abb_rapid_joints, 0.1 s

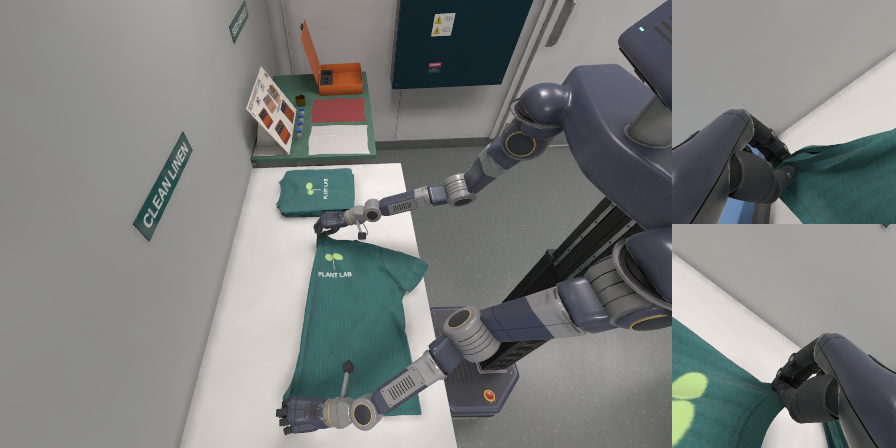R joints 42 24 -50 52 37 -4 -18, 640 -290 65, 47 -1 -88, 88 -1 47, 0, tips 15 53 119, 22 55 125, 3 56 125, -13 51 122, -28 53 110. L joints 0 40 52 30 61 -25 -108, 709 308 82, 51 -1 -86, -86 2 -51, 0, tips 15 -44 122, 18 -60 126, 4 -59 126, -13 -52 122, -28 -53 109. Torso joints 743. Base. Camera 539 427 1030, 4 -62 -78, -100 1 -5
T_ROB_R: MoveAbsJ [42.1,24.4,-49.9,51.5,37.0,-4.0,-17.7], vmax, fine, tool0;
T_ROB_R: g_MoveTo 0.0;
T_ROB_R: Set_thumb [14.6,52.9,119.1];
T_ROB_R: Set_index [21.7,54.7,124.9];
T_ROB_R: Set_middle [3.0,56.3,125.0];
T_ROB_R: Set_ring [-12.6,50.7,122.0];
T_ROB_R: Set_little [-27.8,52.6,109.6];
T_ROB_L: MoveAbsJ [-0.2,40.1,52.1,30.4,61.0,-25.5,-107.8], vmax, fine, tool0;
T_ROB_L: g_MoveTo 0.3;
T_ROB_L: Set_thumb [14.7,-44.0,122.0];
T_ROB_L: Set_index [18.3,-59.7,125.9];
T_ROB_L: Set_middle [4.1,-58.8,125.7];
T_ROB_L: Set_ring [-12.8,-51.8,121.5];
T_ROB_L: Set_little [-27.7,-53.4,109.1];
Set_torso [743.4];
Set_base [0.0,0.0,0.0];

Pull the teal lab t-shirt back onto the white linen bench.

T_ROB_R: MoveAbsJ [41.1,26.0,-51.7,48.3,38.6,-1.6,-16.8], vmax, fine, tool0;
T_ROB_R: Set_thumb [18.8,67.2,110.5];
T_ROB_R: Set_index [19.8,39.5,117.9];
T_ROB_R: Set_middle [4.2,48.3,121.0];
T_ROB_R: Set_ring [-12.6,51.1,122.0];
T_ROB_R: Set_little [-27.6,53.1,109.6];
T_ROB_L: MoveAbsJ [2.6,41.6,53.5,24.4,66.3,-25.1,-117.0], vmax, fine, tool0;
T_ROB_L: g_MoveTo 0.0;
T_ROB_L: Set_thumb [18.6,-67.0,110.0];
T_ROB_L: Set_index [19.5,-39.9,118.0];
T_ROB_L: Set_middle [4.1,-50.5,122.1];
T_ROB_L: Set_ring [-12.8,-52.7,121.6];
T_ROB_L: Set_little [-27.6,-53.4,109.1];
Set_base [-0.1,0.0,0.0];
